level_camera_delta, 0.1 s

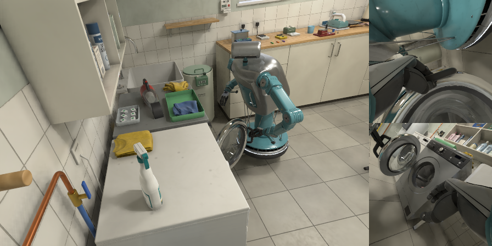R 278 1064 1959, -27 88 -38, -51 -47 -72, 40, tips 15 20 125, 21 74 126, 4 74 125. L 420 1108 1468, -84 53 13, -16 0 -99, 0, tips 15 -43 122, 22 -51 124, 5 -48 122. Base. Camera 1555, -6 53 84, 99 10 0

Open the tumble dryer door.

R500500500500500500501t500499500i500500500m500500500 L504500498500500500500t503476488i497518490m500503498 B500500500
